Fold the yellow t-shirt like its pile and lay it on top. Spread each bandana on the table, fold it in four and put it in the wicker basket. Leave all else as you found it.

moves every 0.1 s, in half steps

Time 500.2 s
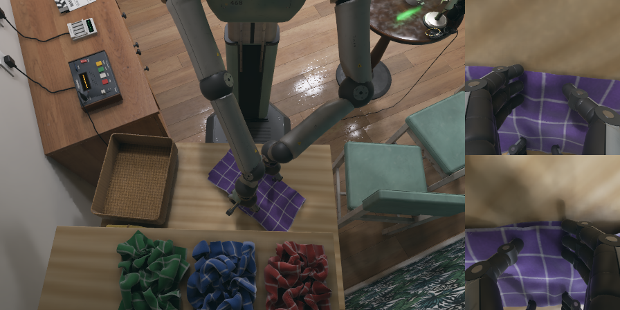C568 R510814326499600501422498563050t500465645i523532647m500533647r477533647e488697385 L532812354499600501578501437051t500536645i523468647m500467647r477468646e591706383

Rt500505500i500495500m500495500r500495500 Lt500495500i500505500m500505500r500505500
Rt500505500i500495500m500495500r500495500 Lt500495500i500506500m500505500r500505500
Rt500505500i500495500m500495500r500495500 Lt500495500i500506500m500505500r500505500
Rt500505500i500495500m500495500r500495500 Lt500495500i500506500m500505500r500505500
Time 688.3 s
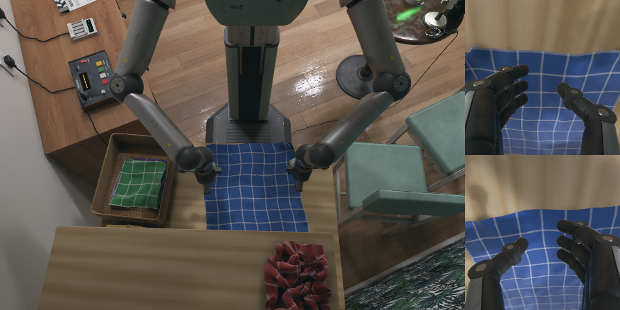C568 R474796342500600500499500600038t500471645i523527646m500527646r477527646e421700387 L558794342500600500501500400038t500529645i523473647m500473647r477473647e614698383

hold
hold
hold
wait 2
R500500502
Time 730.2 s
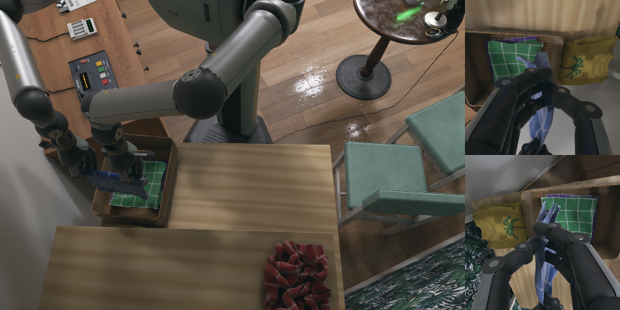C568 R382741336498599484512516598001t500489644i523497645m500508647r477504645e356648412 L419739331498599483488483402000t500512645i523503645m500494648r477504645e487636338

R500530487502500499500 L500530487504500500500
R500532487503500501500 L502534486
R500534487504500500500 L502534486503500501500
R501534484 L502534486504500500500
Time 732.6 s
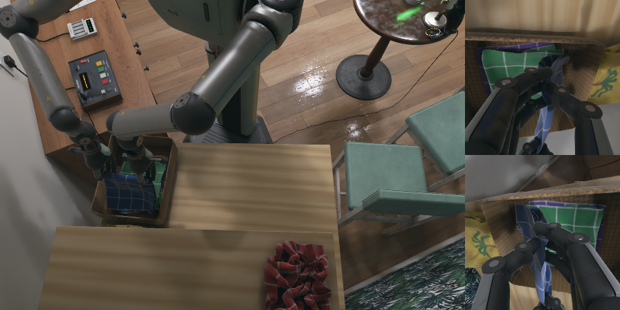C568 R383777345497598479512521597001t500489644i523497645m500508647r477504645e354667416 L419775341497598479488479403000t500512645i523503645m500494648r477504645e480661341

R507524528498500501500 L509524527497500499500
R505526529497500499500 L507524528
R504522527496500500500 L505522529498500501500
R504524527 L505524529496500502500
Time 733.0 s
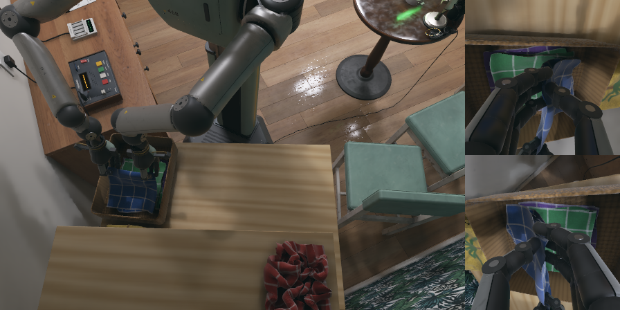C568 R384783352497597477512523597001t500489644i523497645m500508647r477504645e353670420 L421781347497597477488477403000t500512645i523503645m500494648r477504645e478666343

R504524527498500501500 L505526529
R506524526 L506526526498500501500e493534512
R506526526498500501500 L505526524e502538508
R506526526 L506524526498500501500e497538513
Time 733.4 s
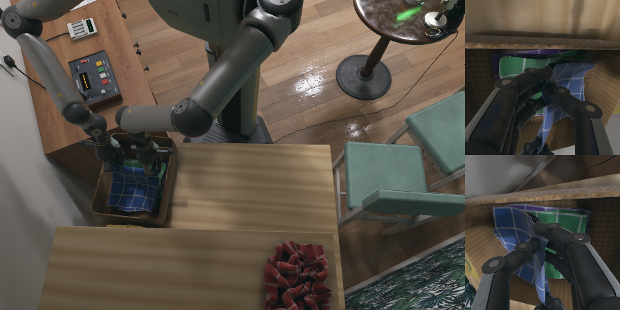C568 R385788356497597476512524596001t500489644i523497645m500508647r477504645e351673424 L421787352497597476488476404000t500512645i523503645m500494648r477504645e477673345

R504526527497500499500 L506524526
R505526524 L506526526498500501500e498534514
R504524522 L505524524e504540512
R503522521498500501500 L504522522e502532513
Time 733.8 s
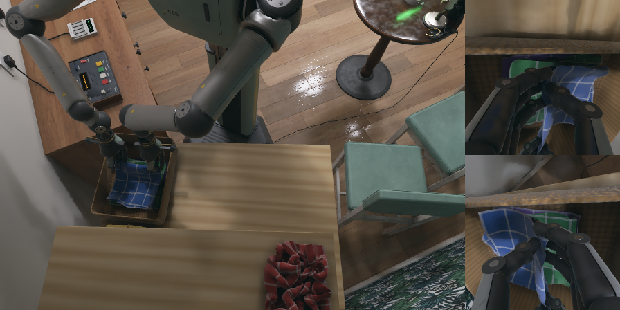C568 R386795362497597475512525596001t500489644i523497645m500508647r477504645e351677427 L422794358497597475488475404000t500512645i523503645m500494648r477504645e477680348

R505520520 L505520520498500501500
R505518520 L504518518
R503516521 L505518520
R504512516498500501500 L504514518498500501500e503522510
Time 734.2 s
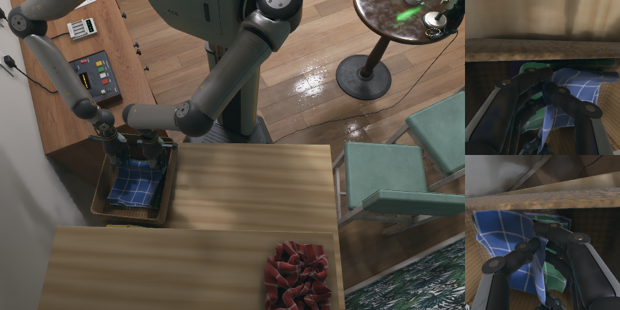C568 R386799366497597474512526596001t500489644i523497645m500508647r477504645e351679429 L422798362497597474488474404000t500512645i523503645m500494648r477504645e477684350

R505512515 L504512516e504526509
R505510515498500501500 L504510513e503524510
R504508512 L506508513498500501500
R503506510497500499500 L504506512
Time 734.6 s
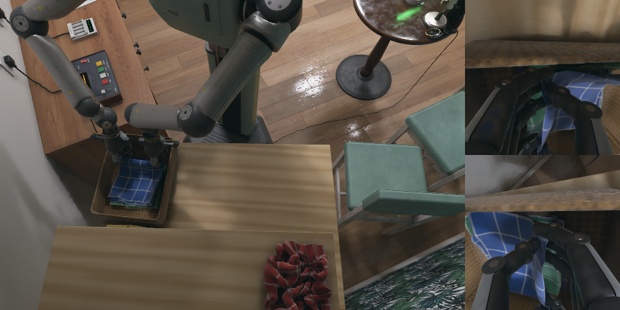C568 R387802369496596473512527596001t500489644i523497645m500508647r477504645e350681431 L423800365496596473488473405000t500512645i523503644m500494648r477504645e478689352

R503504510 L503504510
R503502510 L502502508
L503502505
R503500501
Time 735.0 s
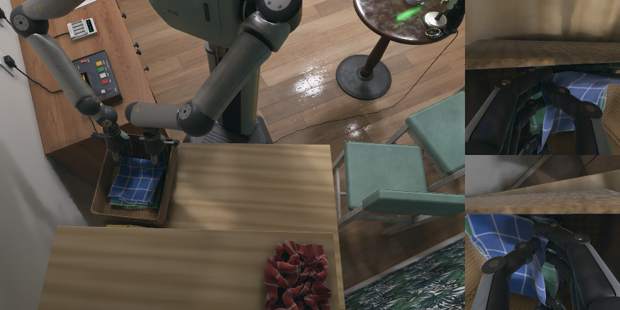C568 R387803370497596473512528595001t500489644i523497645m500508647r477504645e350681432 L423801366496596473488473405000t500512645i523503644m500494648r477504645e477690353

hold
hold
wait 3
L501496502
hold
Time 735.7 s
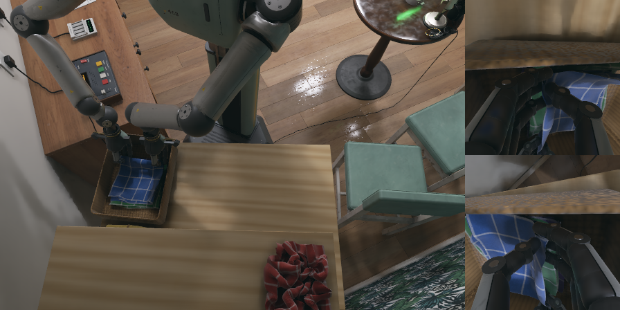C568 R387803370497596473512528595001t500489644i523497645m500508647r477504645e350681432 L423801366496596473488473405000t500512645i523503644m500494648r477504645e477690353

L503498501
hold
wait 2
R502498504503500501500t500503498i500505501m500498499r500504500 L504498503502500499500t500495497i500494501m500503497r500495500
R503496505504500500500t500491500i500517502m500510500r500515501 L502496504504500500500t500507499i500480502m500490499r500481502
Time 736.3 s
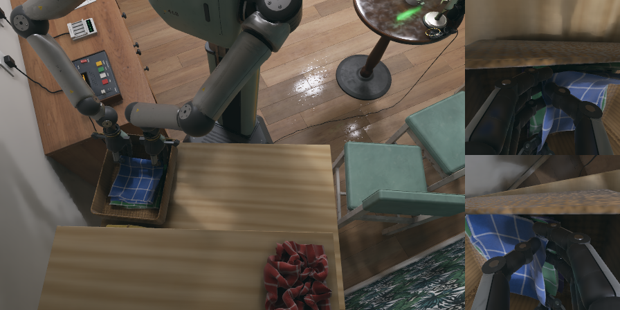C568 R387803371497596473512527596001t500489644i523497645m500508647r477504645e350681432 L423801366497596473488473404000t500512645i523503644m500494648r477503645e477690353

R504494503506500499500t500483501i500529502m500517500r500518501 L502494504506500499500t500516500i500475502m500482499r500475502
R504494503506500499500t500481502m500518500r500519501 L502494504506500499500t500519501i500480501m500483499r500473501
R502494504504500500500i500518500m500514500r500514501 L504494503504500500500i500483501m500484500
R502492504506500499500m500507500 L504494504504500500500t500508500i500489500m500491500
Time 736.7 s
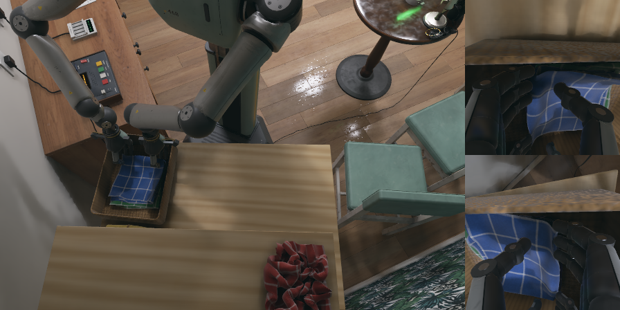C568 R387802371497597477512523597034t500474645i523524647m500525647r477524647e350680431 L423800367497597478488477403032t500527645i523479646m500477647r477476646e478689352

R502490504507500501500t500497500r500504500 L503492505506500499500t500503500
R502488504507500501500 L502490504506500499500
R504486503506500499500 L503486501506500499500
R504482503 L503480501504500500500
